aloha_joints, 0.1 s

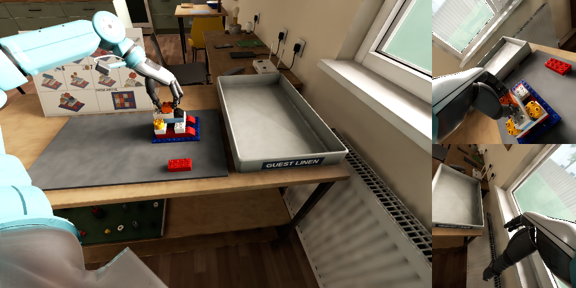R joints 145 34 -81 108 -84 100 -105, 465 -115 349, 0 0 -100, 100 0 0, 96, tips 15 -12 123, 21 106 124, 4 106 125. L joints -39 98 58 90 123 -69 -52, 502 442 119, 0 -1 -100, -60 80 -1, 26, tips 16 -26 124, 21 -67 125, 4 -67 126. Torso joints 173. Base. Camera 196 46 427, 58 40 -71, 56 -83 0
[-0.686, 1.702, 1.011, 1.564, 2.149, -1.202, -0.905, 0.27, 0.016, -0.026, 0.124, 0.021, -0.067, 0.125, 0.004, -0.067, 0.126, 2.530, 0.595, -1.406, 1.887, -1.466, 1.743, -1.836, 1.00, 0.015, -0.012, 0.123, 0.021, 0.106, 0.124, 0.004, 0.106, 0.125, 0.173, 0.000, 0.000, 0.000]

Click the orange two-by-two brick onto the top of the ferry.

[-0.693, 1.702, 1.005, 1.564, 2.150, -1.190, -0.912, 0.11, 0.018, -0.048, 0.117, 0.020, -0.053, 0.121, 0.004, -0.058, 0.123, 2.530, 0.595, -1.406, 1.886, -1.466, 1.742, -1.837, 1.00, 0.015, -0.012, 0.123, 0.021, 0.106, 0.124, 0.004, 0.106, 0.125, 0.173, 0.000, 0.000, 0.000]
